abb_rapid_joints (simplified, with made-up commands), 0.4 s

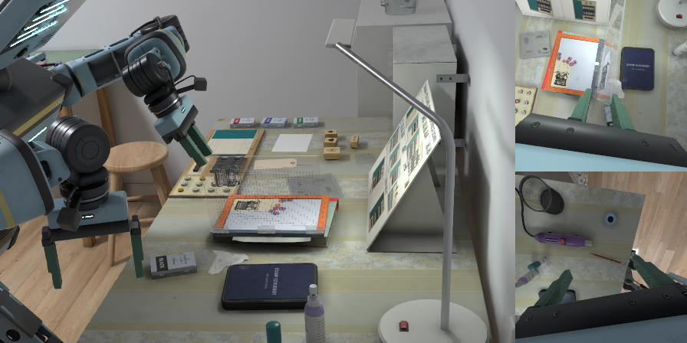R joints 141 66 -94 115 -76 102 -61, 437 -337 253, -2 -2 -100, -94 -35 2, 110. L joints 138 40 -94 127 78 -92 83, 477 157 241, 47 9 -88, -3 -99 -11, 34. Torso joints 372. Base. Camera 875 -1213 808, -19 90 -40, 98 17 -7
T_ROB_R: MoveAbsJ [141.0,65.8,-94.4,114.5,-75.7,101.6,-60.8], v10, fine, tool0;
T_ROB_R: g_MoveTo 109.8;
T_ROB_L: MoveAbsJ [137.6,40.2,-93.5,127.2,77.6,-91.6,83.0], v10, fine, tool0;
T_ROB_L: g_MoveTo 33.7;
Set_torso [371.9];
Set_base [0.0,0.0,0.0];

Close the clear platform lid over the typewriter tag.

T_ROB_R: MoveAbsJ [141.1,65.7,-94.4,114.3,-75.7,101.8,-60.8], v10, fine, tool0;
T_ROB_R: g_MoveTo 110.0;
T_ROB_L: MoveAbsJ [132.2,62.9,-88.7,124.1,90.6,-75.8,66.3], v300, fine, tool0;
Set_torso [370.8];
Set_base [0.1,0.0,0.0];
